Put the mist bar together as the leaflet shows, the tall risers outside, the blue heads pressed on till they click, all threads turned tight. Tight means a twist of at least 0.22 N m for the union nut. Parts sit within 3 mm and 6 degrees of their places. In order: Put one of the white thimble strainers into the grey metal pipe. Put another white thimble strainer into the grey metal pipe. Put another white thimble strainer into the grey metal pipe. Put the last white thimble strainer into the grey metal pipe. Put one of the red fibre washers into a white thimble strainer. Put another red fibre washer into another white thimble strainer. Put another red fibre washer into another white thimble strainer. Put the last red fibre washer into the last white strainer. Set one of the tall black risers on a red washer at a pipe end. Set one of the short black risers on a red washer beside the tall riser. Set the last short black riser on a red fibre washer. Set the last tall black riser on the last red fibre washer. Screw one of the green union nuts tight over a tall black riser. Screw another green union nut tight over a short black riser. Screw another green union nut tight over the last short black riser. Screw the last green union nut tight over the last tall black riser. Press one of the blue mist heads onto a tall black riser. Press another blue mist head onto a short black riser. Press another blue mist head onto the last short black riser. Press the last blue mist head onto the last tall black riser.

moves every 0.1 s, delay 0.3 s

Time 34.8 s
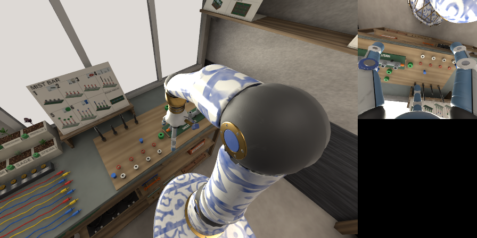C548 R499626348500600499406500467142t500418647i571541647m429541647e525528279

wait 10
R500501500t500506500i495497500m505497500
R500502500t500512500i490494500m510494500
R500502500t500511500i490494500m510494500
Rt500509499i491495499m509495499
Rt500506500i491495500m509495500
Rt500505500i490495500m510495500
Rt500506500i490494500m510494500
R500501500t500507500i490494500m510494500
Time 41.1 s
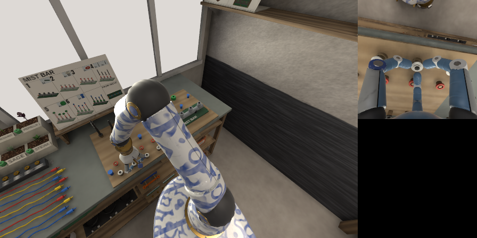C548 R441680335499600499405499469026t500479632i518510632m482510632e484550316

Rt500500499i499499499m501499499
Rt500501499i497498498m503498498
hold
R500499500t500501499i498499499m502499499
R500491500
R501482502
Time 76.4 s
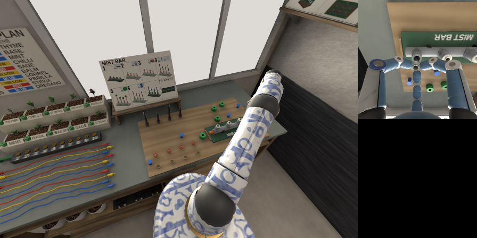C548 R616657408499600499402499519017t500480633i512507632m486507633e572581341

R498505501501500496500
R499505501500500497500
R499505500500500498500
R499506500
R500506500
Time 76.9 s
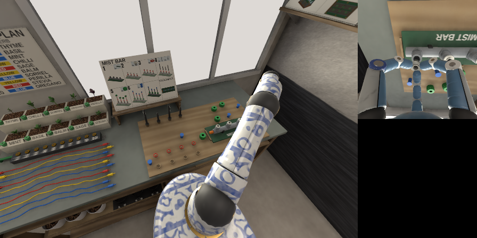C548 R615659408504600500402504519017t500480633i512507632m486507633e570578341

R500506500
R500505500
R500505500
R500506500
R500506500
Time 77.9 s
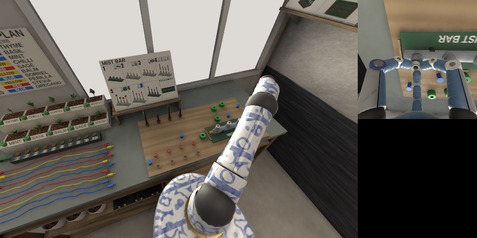C548 R615665408505600500402505519017t500480633i512507632m486507633e570580342

R500503500
hold
R500500500
hold
hold
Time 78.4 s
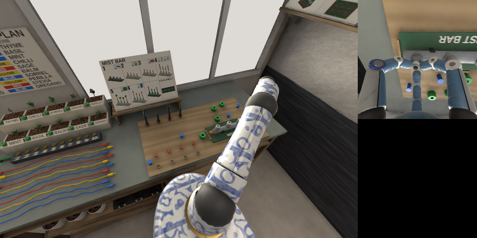C548 R615666408505600500402505519017t500480633i512507632m486507632e570580342

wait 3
R500499500t500502499i500499500m501500500
Rt500501500i500499500m501500500
Rt500499500i501500500m499500500
R500498500m499500500
R500492500i501501500
R498486499t500498500i502501500m498501500
R491483496t500494500i507504500m493504500
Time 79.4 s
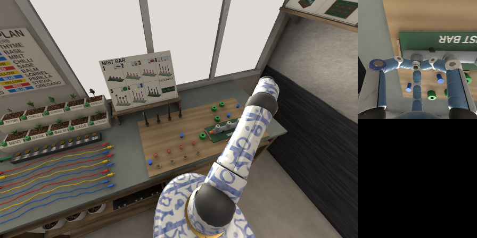C548 R615665408505600500402505519018t500479633i513507633m486507633e570580342

R482484492i508505500m493505500
R468487487t500497500i507504500
R456492482500500501500
R449496479t500501500
R448498478
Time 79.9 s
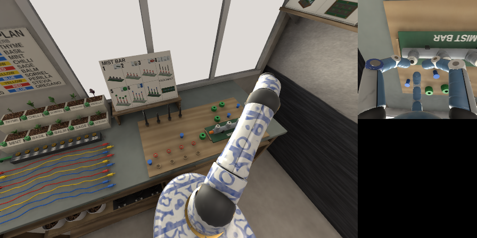C548 R610659406505600500402505519031t500474633i519511632m480511633e566569338

R447500478499500502500
R447501478m500501500
R447502478
R446503478
R447504478499500502500
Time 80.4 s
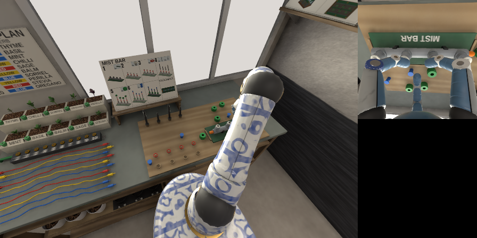C548 R584657395504600501402504519034t500475633i522512633m478512633e552551329

R447505478
R447505478
R447506479499500501500
R447506479
R448506479499500502500
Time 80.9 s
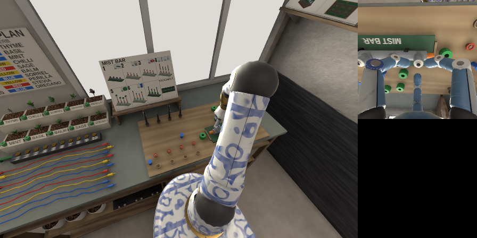C548 R553659382503600500402503519034t500475633i522512633m478513633e540542322

R447507478
R447508478
R447508479500500501500
R448508479500500502500
R448509478
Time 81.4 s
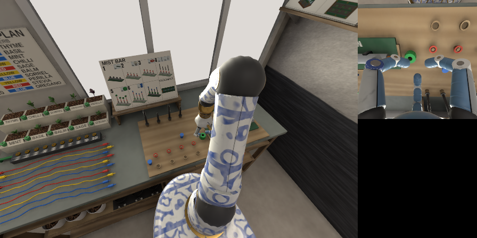C548 R528663372501600500402502519034t500475633i522512633m478513633e529538318

R448510478
R449511479
R453512481499500502500
R464512485
R476511491
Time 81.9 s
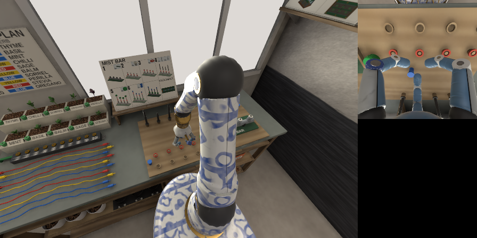C548 R500667361501600500402501519034t500475633i522512633m478513633e517538317

R488507495
hold
hold
hold
R500504501
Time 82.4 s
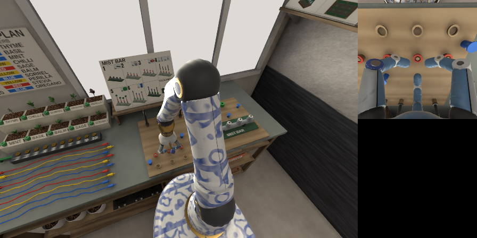C548 R486673355499600499402500519034t500475633i522512633m478513633e511541319

R500509501
R499513501
R500514500
R500513500
R500511500t500503500i498499500m503498500
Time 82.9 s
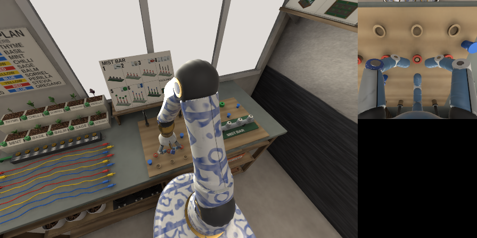C548 R486676355499600499402499519034t500475633i522512633m478513633e510542321

R500507500t500509500i493496500m507495500
R500504500t500501499i499500499m501499499
Rt500501499i497498499m503498498
Rt500502500i497498500m504498500
Rm504498501
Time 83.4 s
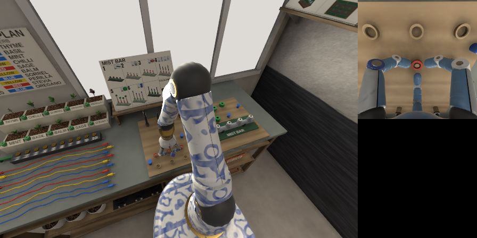C548 R486681355499600499402499519024t500480633i518510633m483510633e508545325

Rt500504501i496498501m504498501
Rt500504500i496498500
Rt500501499i498499498m502499498
Rt500501498i497498497m503498497
hold
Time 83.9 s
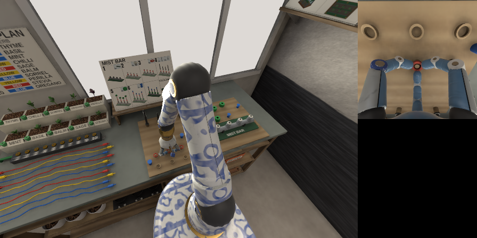C548 R486681355499600499402499519019t500482633i516509633m486508633e508545325

R500499500m502499498
R500493500m502499499
R502487500
R510484504501500500500
R520484509
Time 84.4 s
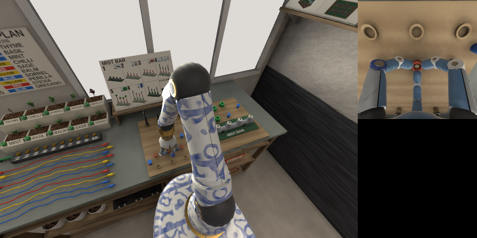C548 R486681355499600499402499519019t500481632i516509632m486508632e508545324

R534484515502500501500
R544484519502500501500
R550484521502500501500
R551485522502500500500
R552486522503500500500
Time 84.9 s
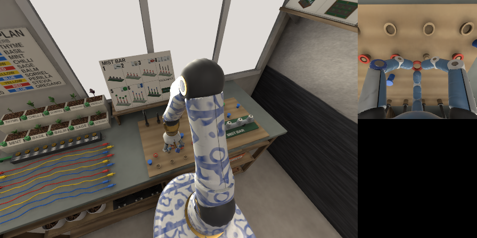C548 R496672360498600501402498519019t500482632i515509632m485508632e519540320

R551486523503500500500
R552487522503500500500
R551487523503500500500
R552487523503500500500
R551488522503500501500
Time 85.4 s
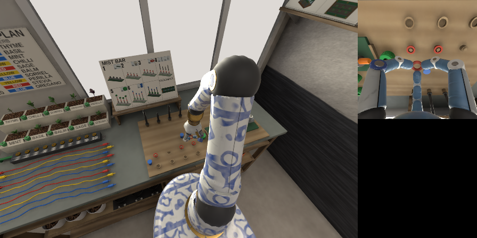C548 R523665372496600506402495519019t500482632i515509632m485508632e533538317

R551488522
R548489521502500500500
R538491517502500500500
R527494512502500500500i498498499
R514497506
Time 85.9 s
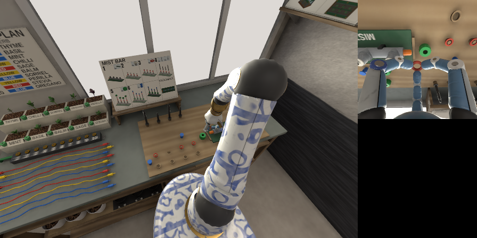C548 R552658385494599510402492518019t500482632i515509632m485508632e545541318

hold
hold
hold
R500504501
R500509502
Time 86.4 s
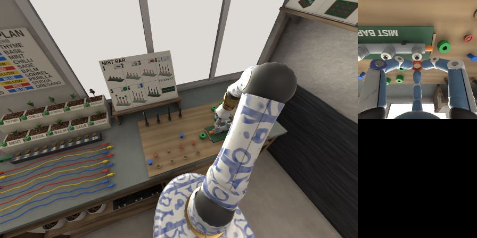C548 R560656388494599512402492518019t500481632i516509632m486508632e549542319

R500513501
R500514500
R500511500
R500508500
R500504500
